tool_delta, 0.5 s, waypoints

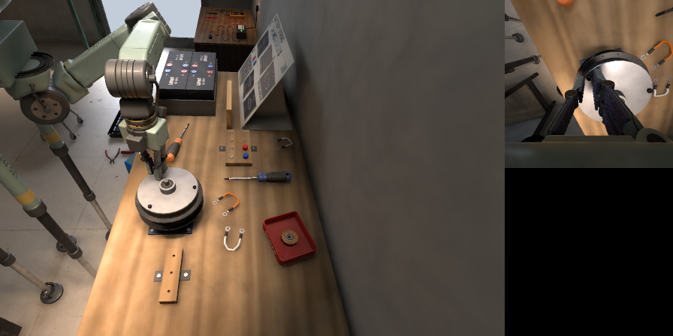R -208 518 467, 0 100 0, 97 0 -25, 14. Camera 636, 5 73 68, 100 -7 0

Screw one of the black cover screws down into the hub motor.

R501496500500500589492
